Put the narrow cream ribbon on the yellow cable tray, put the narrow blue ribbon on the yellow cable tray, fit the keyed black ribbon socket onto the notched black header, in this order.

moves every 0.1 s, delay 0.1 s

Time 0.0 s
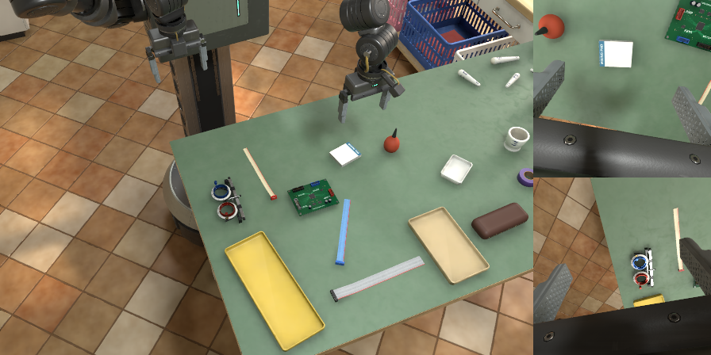C553 R450703485500600500593500537110e389632467 L564725469500600500407500462110e575643530

hold
R503502498500504500500e502499501
R507506495501511500500e505497502
R513511492502520501500e508493504
R518515488502527501500e512490507
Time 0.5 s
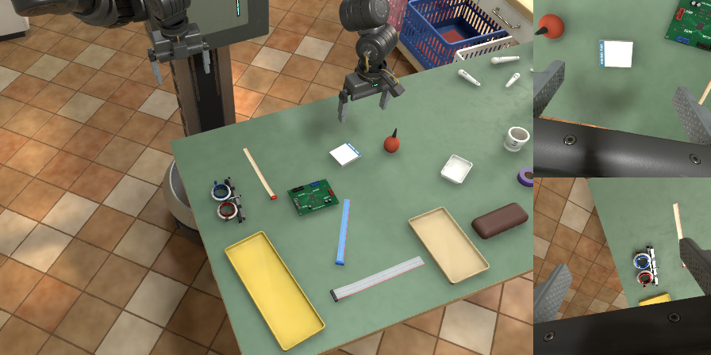C553 R451705484500600501596500527110e390631468 L564725469500600500407500462110e575643530

R520517486502530500500e514496503
R521517486502531499500e515506495
R521517486502531499500e516513489
R520518485503531499500e516516487
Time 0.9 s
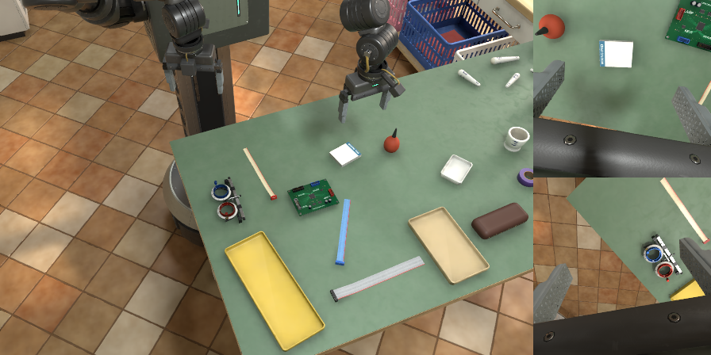C553 R460712478501600504599500484110e396630468 L564725469500600500407500462110e575643530

R521518485503532499500
R521518486502532499500
R521517486501531498500
R521517486501531498500
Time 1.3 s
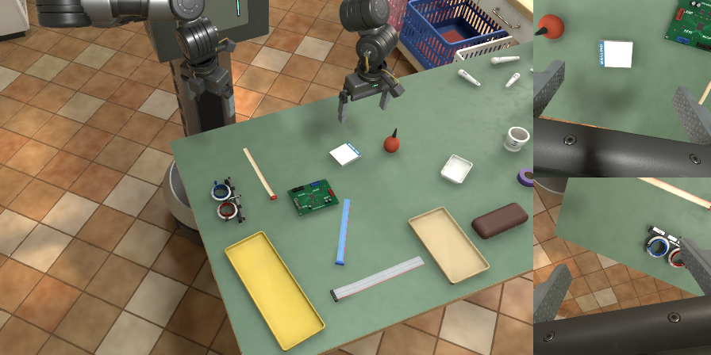C553 R468720472504600507581501442110e403637463 L564725469500600500407500462110e575643529

R521517486501531497500
R522517485501531497500
R522517485501531497500
R521518485501531497496
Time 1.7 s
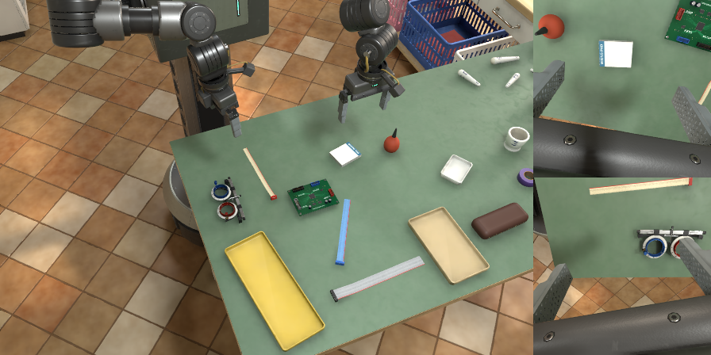C553 R477727465511599506547500412110e408645459 L564725469500600500407500462110e575643530

R521517485501531497500
R521517485500531497491e514514496
R521517485500531497500
R521517484500531497491
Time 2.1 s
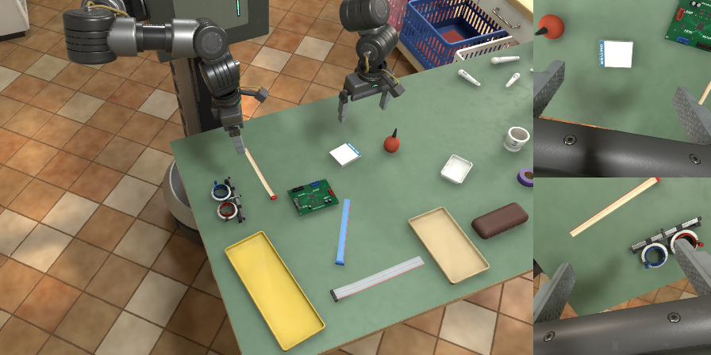C553 R486734459516599501504500400101e414652456 L564725469500600500407500462110e575643530

R521517484499531497500
R521518484499531497490
R520517484499531498500
R520517483498532498488
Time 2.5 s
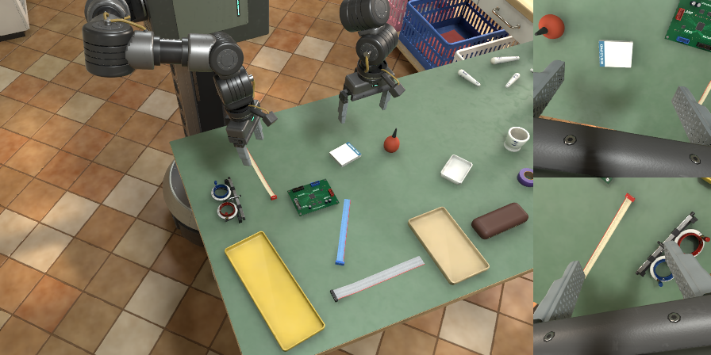C553 R495742452518598493459501409082e422659455 L564725469500600500407500462110e575643530

R520517484498531498500
R520518484497531498489
R519521484497531498500e531510510
R519526484497531498500e534511513
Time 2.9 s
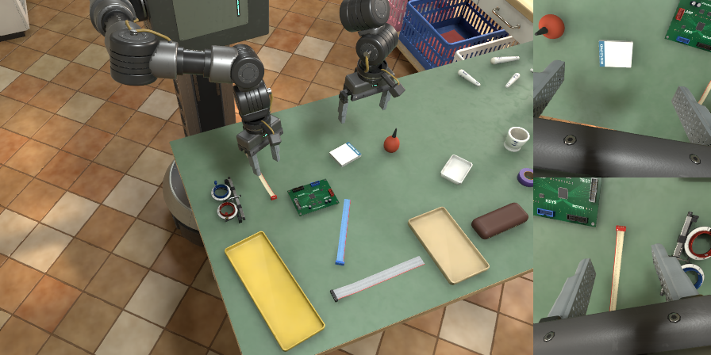C553 R503750445515597482423500436058e433666456 L564725469500600500407500462110e575643530

R515528487498524498500e528516510
R507529494499512499500
R501522498499504500500
R499510500
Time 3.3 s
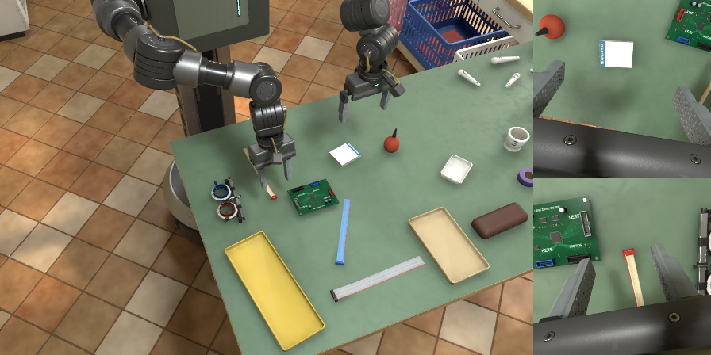C553 R508761440510597477408500460058e443672459 L564725469500600500407500462110e575643530

hold
hold
hold
hold
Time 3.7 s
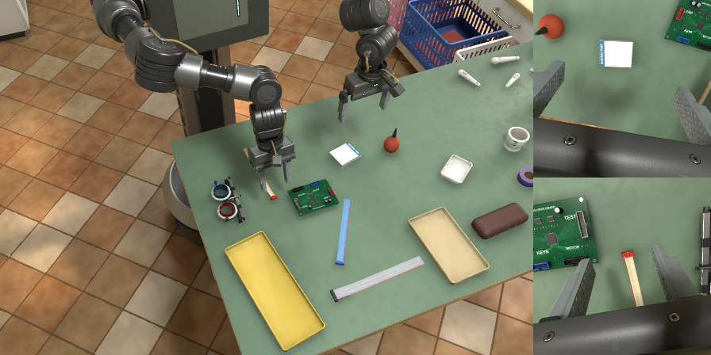C553 R508763441510597476408500460058e444674459 L564725469500600500407500462110e575643530

R499508500500500500489
R498516502500500500477
R497524503
R497527503500499499500
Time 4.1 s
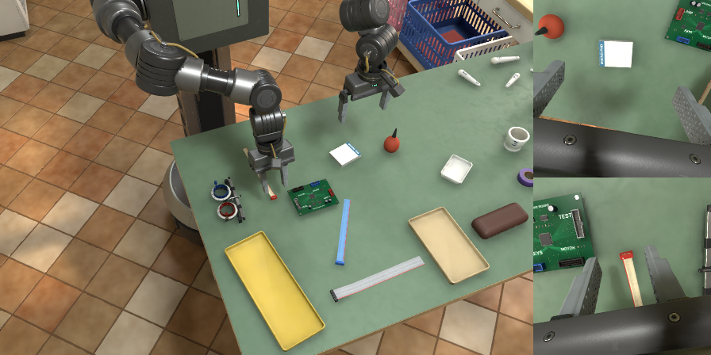C553 R507767441510597476408500460038e444676459 L564725469500600500407500462110e575643530

R498525502
R499520500
R500514500
R500510501
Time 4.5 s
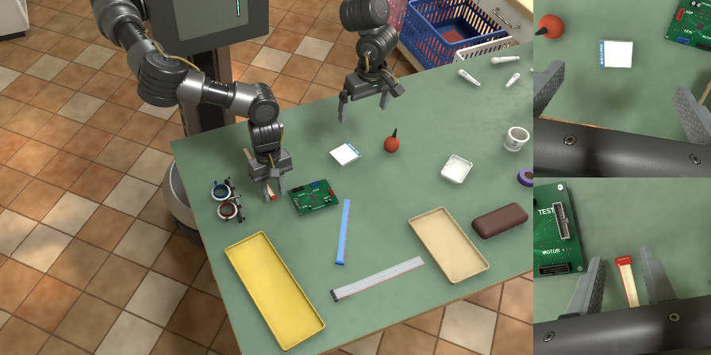C553 R507777441511597476409500460035e444683458 L564725469500600500407500462110e575643530

R500505501
hold
hold
R500500500500500500464
hold
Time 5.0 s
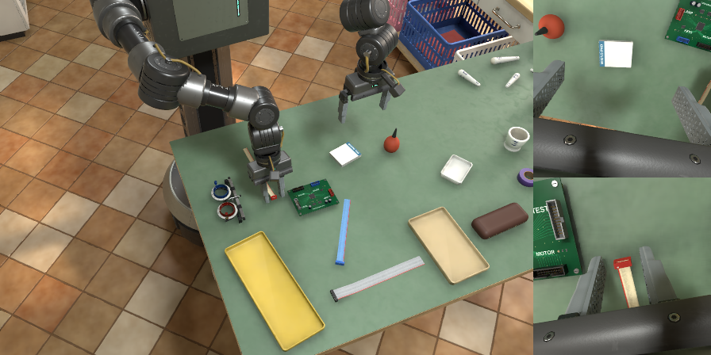C553 R507779442511597476409500460035e444685458 L564725469500600500407500462110e575643530

hold
hold
hold
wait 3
R499486500
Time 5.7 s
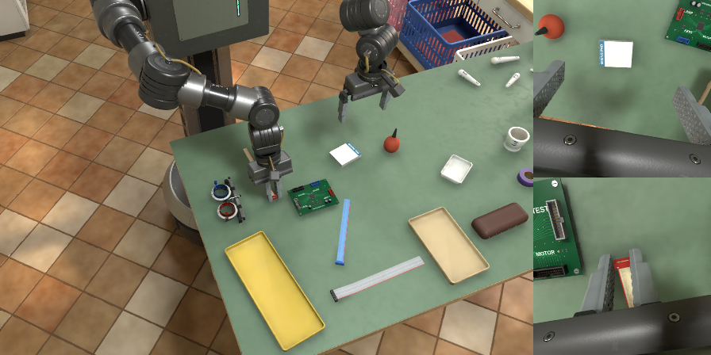C553 R507779442511597476409500460017e444685458 L564725469500600500407500462110e575643530

R499472500
R496457499
R492448499
R490443498
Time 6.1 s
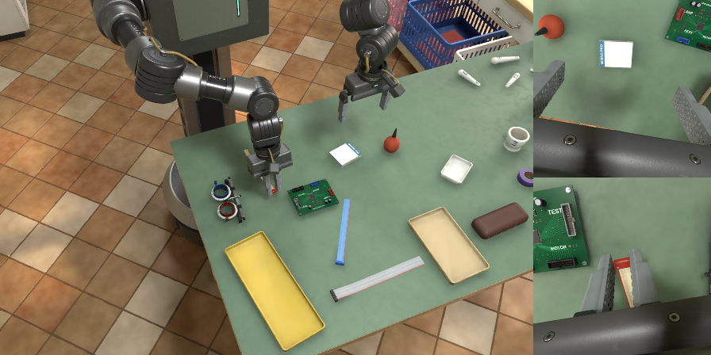C553 R506769441511596476409500460017e442678458 L564725469500600500407500462110e575643530

R489443498e487453506
R489443498e487450510
R490443499e486455511
R488443498e485456513
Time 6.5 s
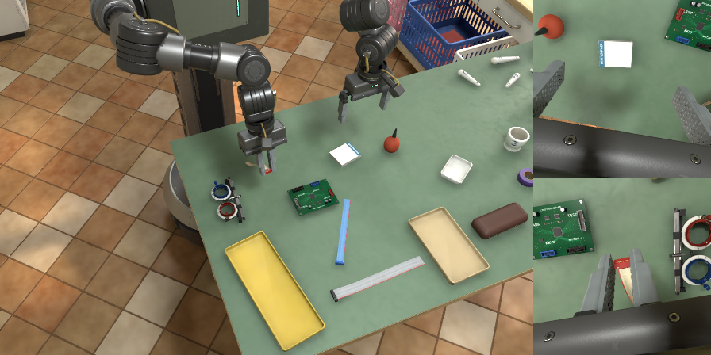C553 R502745441511596476409500459017e436660460 L564725469500600500407500462110e575643530

R484446497e482457514
R473454495500499500500e472464509
R461465493
R450480490
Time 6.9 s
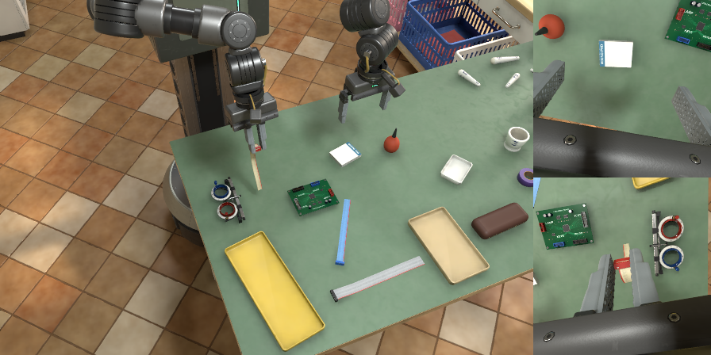C553 R495722440511596476409500459017e427642464 L564725469500600500407500462110e575643529

R445492489501499501500
R443499489
R444500489
R443501489e445501498
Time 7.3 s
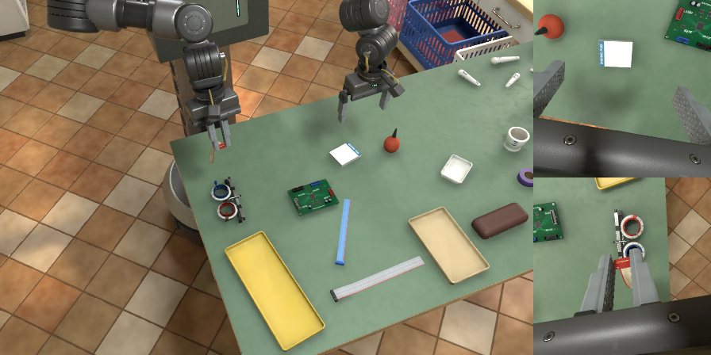C553 R473717436511597477409500458017e406639462 L564725469500600500407500462110e575643530

R443500489500499500500e446502502
R443500489
R442500489
R444500489e452500514
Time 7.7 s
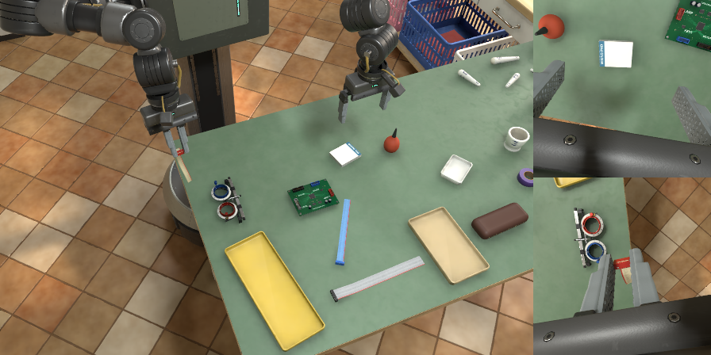C553 R449717431512597477410500457017e382641463 L564725469500600500407500462110e575643530

R446500490e455499517
R455499492500499501500e462503513
R465500495e472506509
R480500496
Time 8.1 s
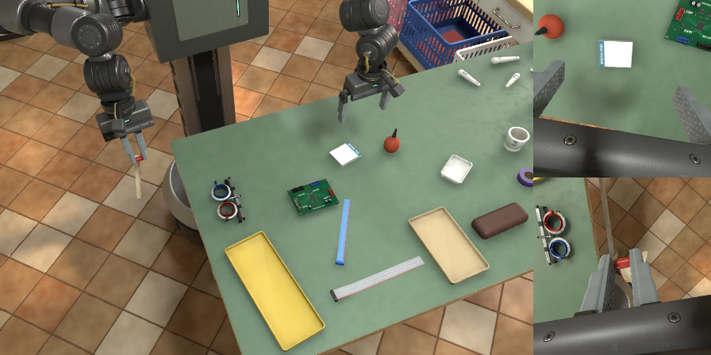C553 R427717428512597477410501456017e363642468 L564725469500600500407500462110e575643530

hold
hold
hold
hold
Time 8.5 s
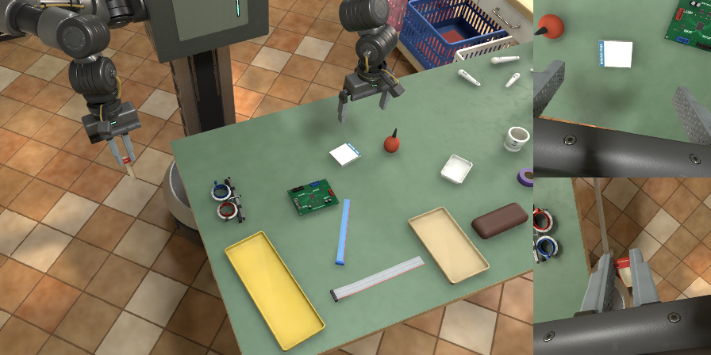C553 R421717427511597477410500456017e359643470 L564725469500600500407500462110e575643530

hold
hold
hold
hold
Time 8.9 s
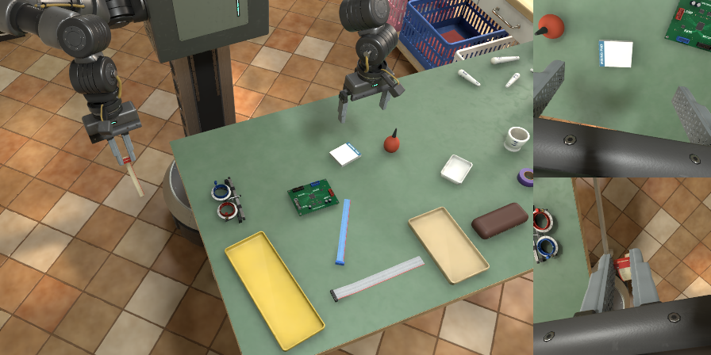C553 R421717427511597477410500456017e359643470 L564725469500600500407500462110e575643530

hold
B500500503
B500500511
B500500522
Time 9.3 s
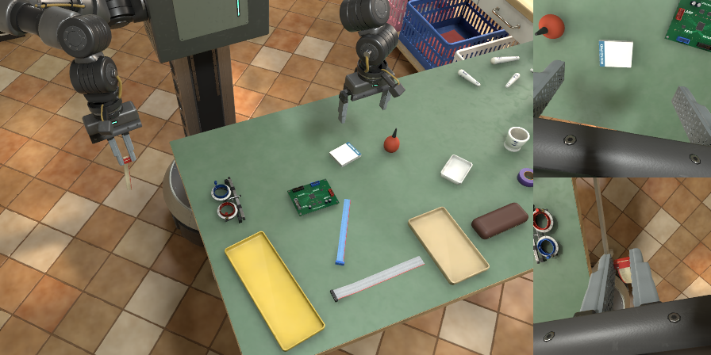C553 R422717427511597477410500456017e360643470 L564725469500600500407500462110e575643530

R502500501 L502500501 B500500533
B500500544
R503499501 L502500502 B500500553
B500500561
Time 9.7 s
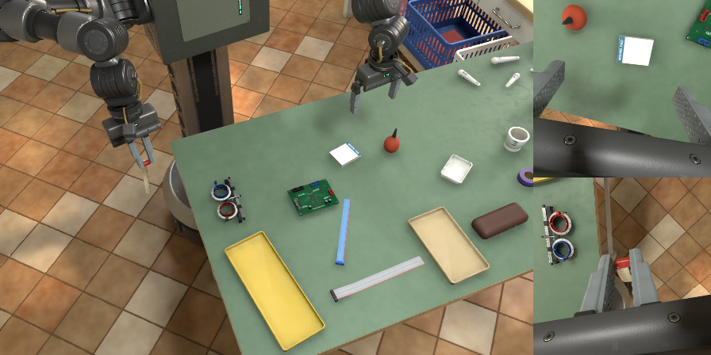C553 R436717424513597478415500448017e370643462 L574725480500600500411500454110e580643541

B500500568
L500500501 B500500573
R501500500 B500500576
L501500501 B500500579
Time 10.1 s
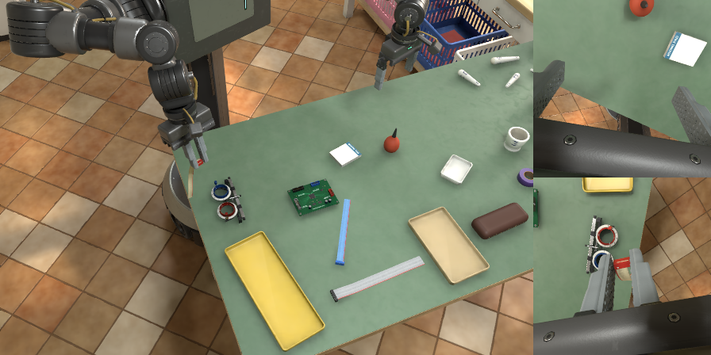C553 R468717424517597481427500432017e396643448 L592725506500600500422500437110e585643567

B500500580
B500500580
B500500576
B500500572
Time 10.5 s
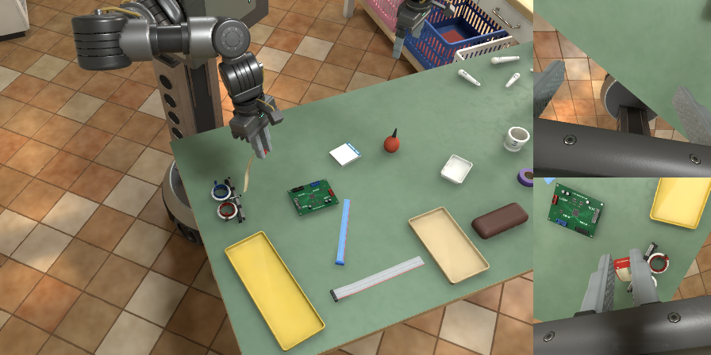C553 R505717432521597486445500417017e430643438 L606725541500600500439500421110e585643599

B500500568
B500500560
B500500553
L499499499 B500500543
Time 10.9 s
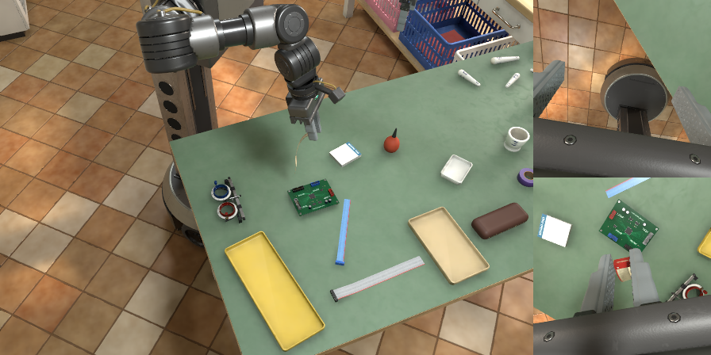C553 R534717446524597490463500407017e459643436 L611725573500600500456500410110e579643625

R498500499 B500500532
L499499498 B500500522
L499500498 B500500510
R498500499 L499500498 B506500502
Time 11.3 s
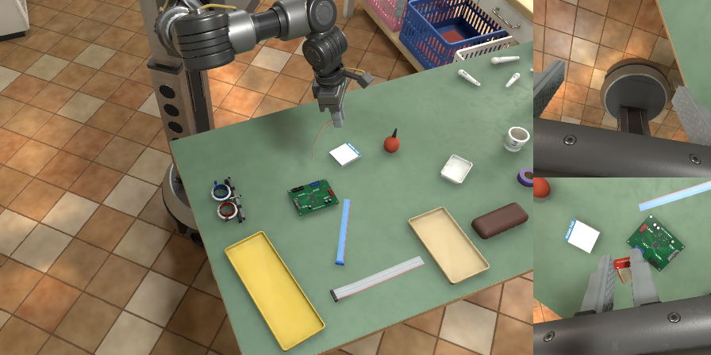C553 R548717455524597492472500404017e474643437 L611725589500600500466500406110e574643638

B519500499
B534500499
B546500499
B553500499
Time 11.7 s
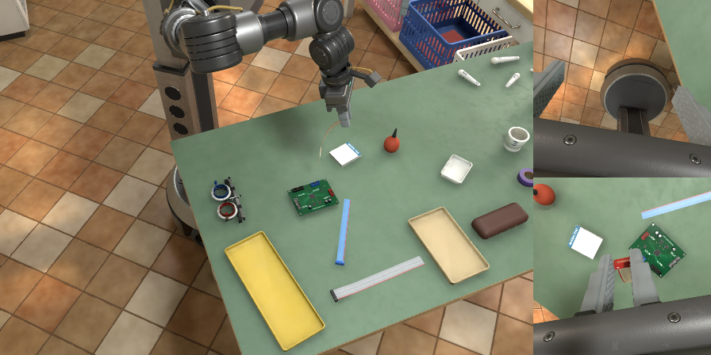C553 R553716453525596493473500404017e481643435 L617724587501600500466500406110e581643636

B554500499
B547500499
B535500499
R496497501500500499500 B519500500
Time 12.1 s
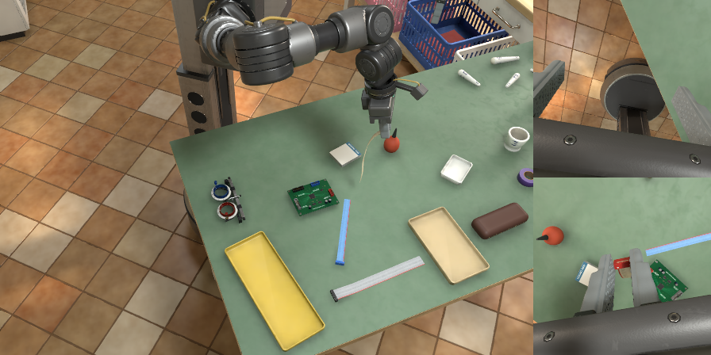C553 R576718445524597493473500404017e502643427 L640726579500600500466500406110e601643628

B507500497
B504500489
B508500477
R500501498 L501500497 B513500466
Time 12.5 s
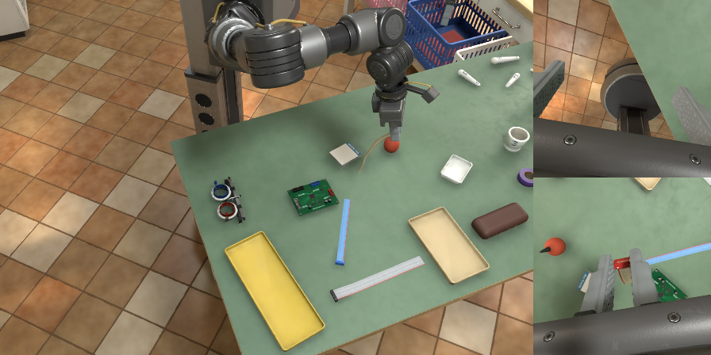C553 R578717442525597492471500404017e505643425 L644725576500600500465500406110e607643625

B517499454
L502502496 B520499445
B523499437
R497499500 B525498432
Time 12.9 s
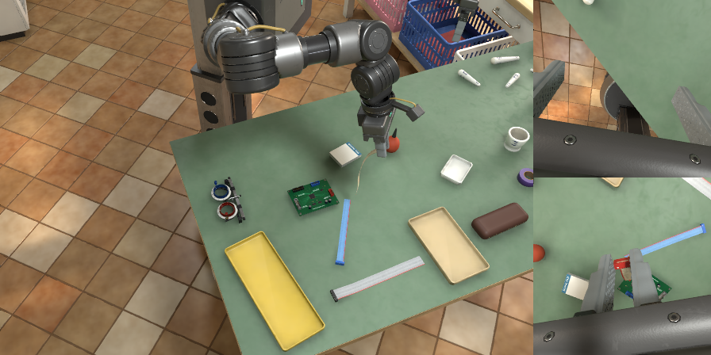C553 R568717428523597489459500409017e492643421 L650726551500600500453500412110e620643605

R498499500 L499499500 B528498426
B529498424
B530498421
B530498419
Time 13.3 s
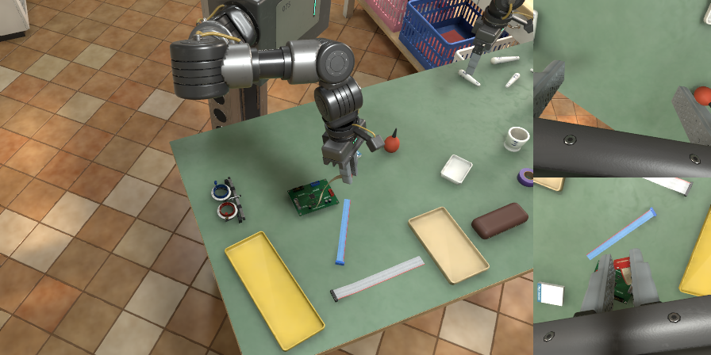C553 R545717409521597485441500419017e470643418 L652725512500600500435500424110e634643571

R498500500 B529498423
B528498426
B526498431
B523498439
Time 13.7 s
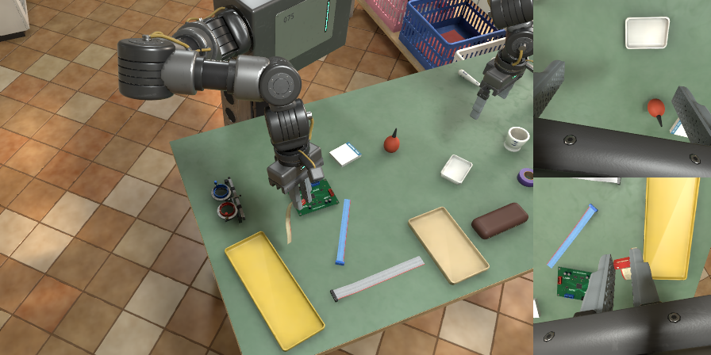C553 R517717393517597480424500436017e446643420 L645725469500600500419500441110e641643530

R501499501 B520499447
B517499457
R501499502 L501499502 B513499466
B509499477
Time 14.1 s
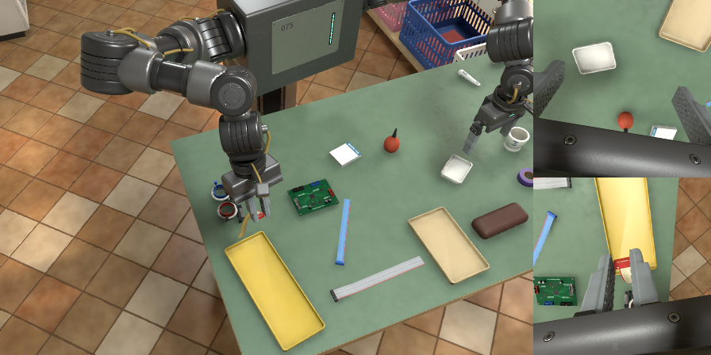C553 R496717387513597478414500449017e430643425 L634725440500600500411500455110e641643502

R501499501 L501499502 B504500489
R502499501 L501500503
hold
hold
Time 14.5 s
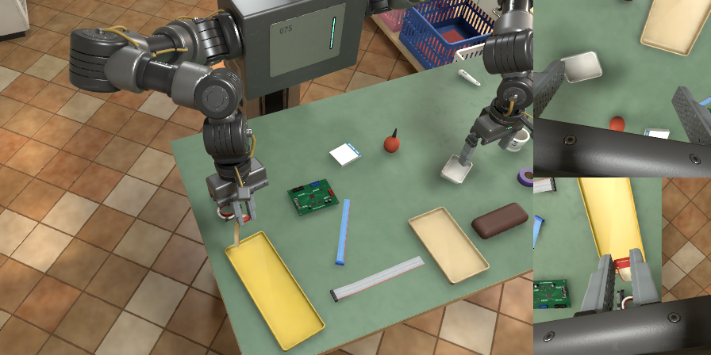C553 R491718385512597477412500453017e427643426 L631725433500600500409500459110e640643495

hold
hold
hold
hold
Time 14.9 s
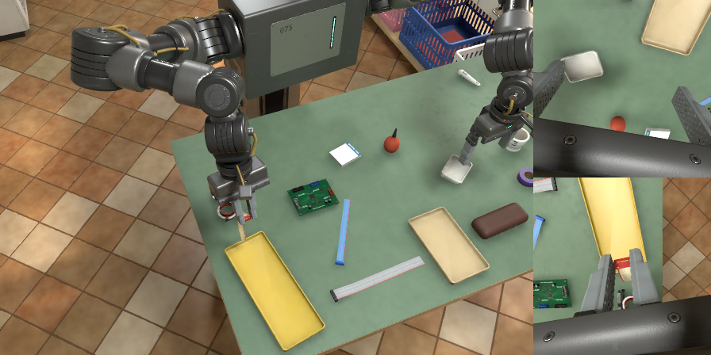C553 R491717386512597477412500453017e427643426 L631725434500600500409500459110e640643495

hold
hold
hold
hold
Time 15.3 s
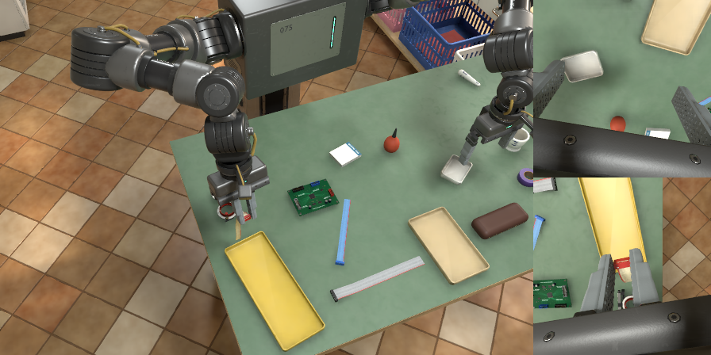C553 R491717386512597477412500453017e427643426 L631725434500600500409500459110e640643495

hold
hold
hold
hold
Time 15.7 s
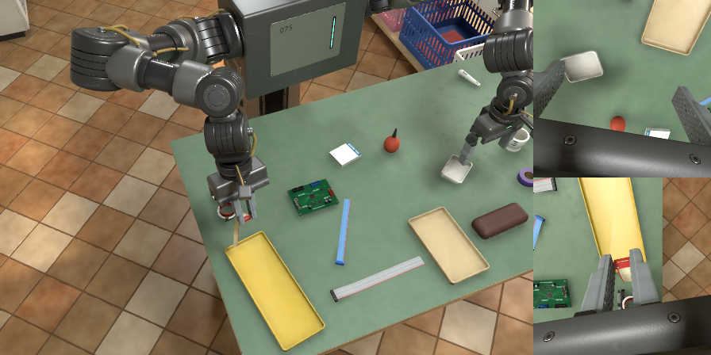C553 R491717386512597477412500453017e427643426 L631725434500600500409500459110e640643495

hold
hold
hold
hold
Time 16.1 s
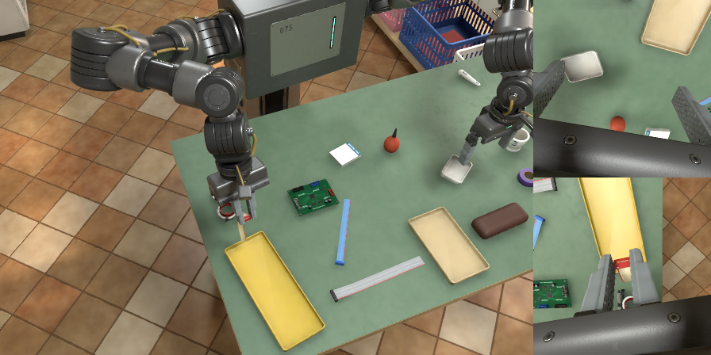C553 R491717386512597477412500453017e427643426 L631725434500600500409500459110e640643495

hold
hold
hold
hold
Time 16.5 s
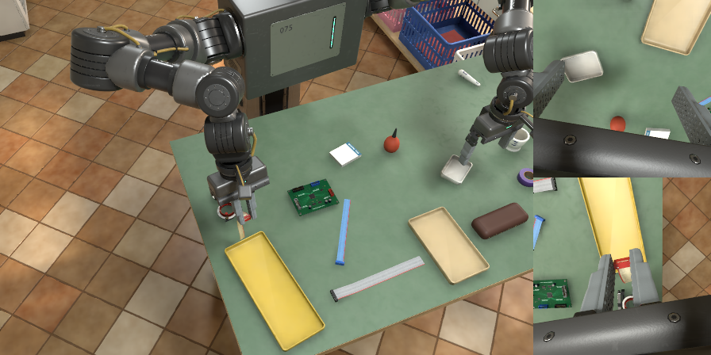C553 R491717386512597477412500453017e427643426 L631725434500600500409500459110e640643495

R502509498
R505519495
R508529491
R510534487
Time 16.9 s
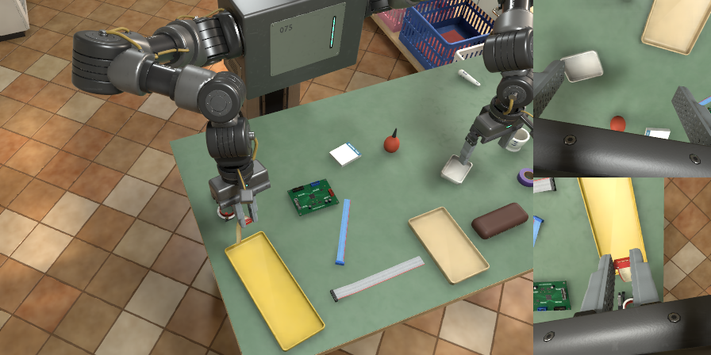C553 R492721385512597477412500452017e428645425 L631725434500600500409500459110e640643495

R513536480
R517533473
R520530468e528515484
R520529465e531515485
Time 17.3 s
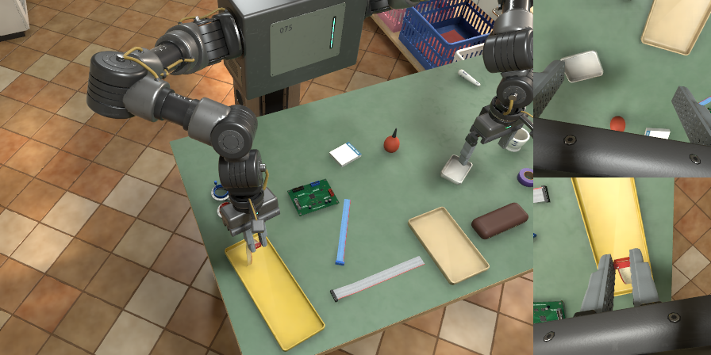C553 R497735377512597478412500452017e435653417 L631725434500600500409500459110e640643495

R519533466
R517537469e527530484
R515540473e523536485
R513541476
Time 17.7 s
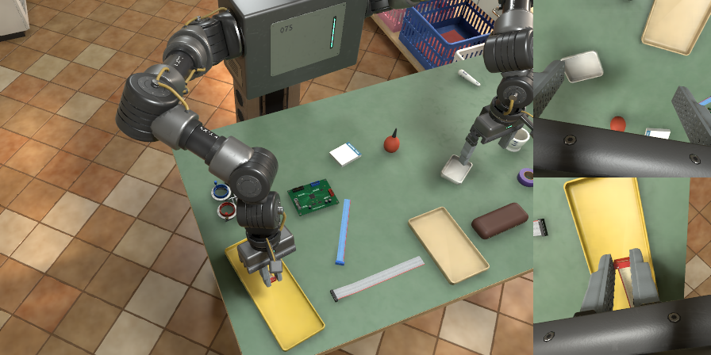C553 R505749363512597478412500452017e448661411 L631725434500600500409500459110e640643495

R511542481
R509542485
R506538489
R504532492
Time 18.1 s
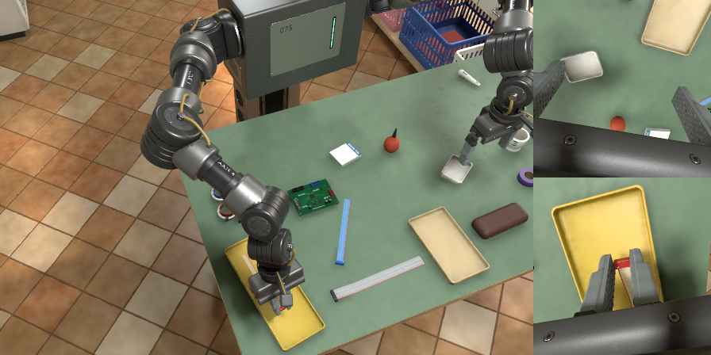C553 R509767355512597478412500452017e457675406 L631725434500600500409500459110e640643495

R502522496
R501513498
R501505500
R500501500
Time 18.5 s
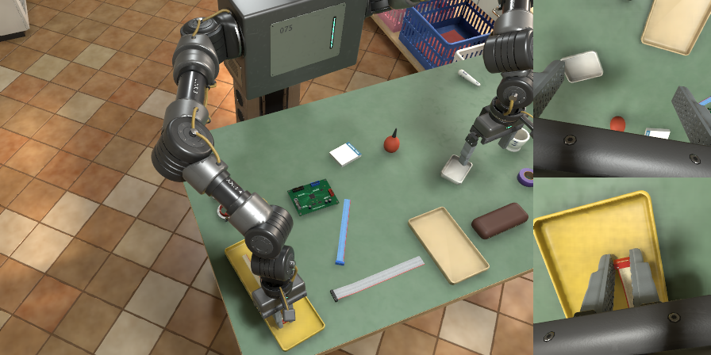C553 R511777352512597477412500452017e460682405 L631725434500600500409500459110e640643495

hold
hold
R500500500500500500514
hold
hold
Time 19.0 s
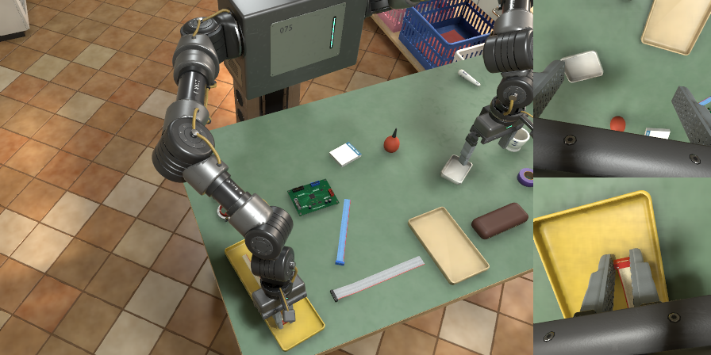C553 R511778352512597477412500452017e461683405 L631725434500600500409500459110e640643495

hold
hold
hold
R500495500
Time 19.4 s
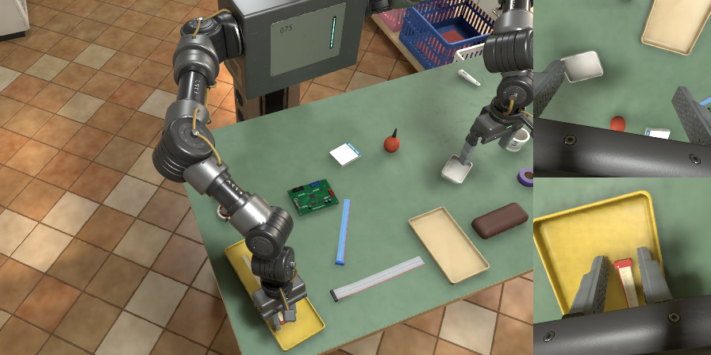C553 R511778352512597477412500452031e461683405 L631725434500600500409500459110e640643495

R500486501
R500475501
R500467501
R500466500
